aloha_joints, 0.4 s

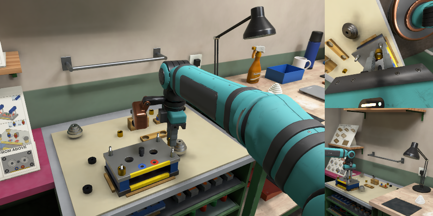R joints 32 -19 117 0 82 -86, 400 -208 145, 0 0 -100, -81 58 0, 21. Camera 8 333 601, 56 -69 -45, -77 -64 4
[0.551, -0.336, 2.038, 0.003, 1.435, -1.503, 0.19]

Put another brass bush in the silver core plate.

[0.559, -0.348, 2.051, 0.001, 1.437, -1.510, 0.00]
